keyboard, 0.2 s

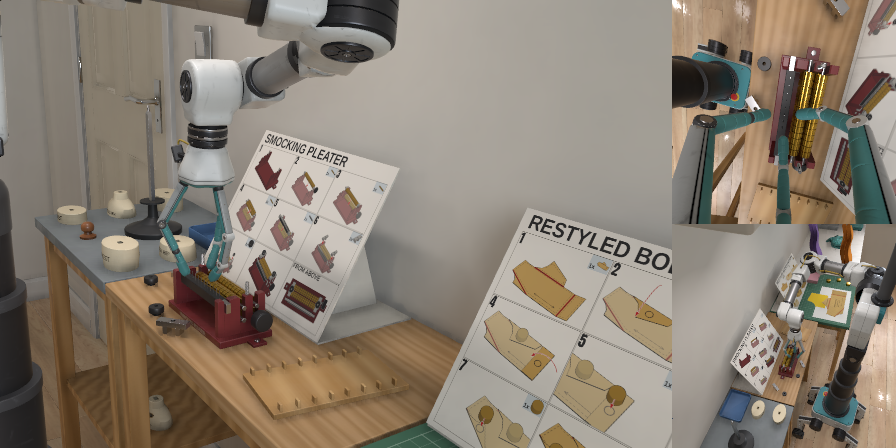R -201 402 1115, -6 100 6, 97 5 24, 40, tips 0 -27 200, 23 13 199, -23 12 200. Camera 500, 1 28 96, 100 -3 0

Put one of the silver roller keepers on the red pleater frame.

> a7 r5 s7 k1 e17
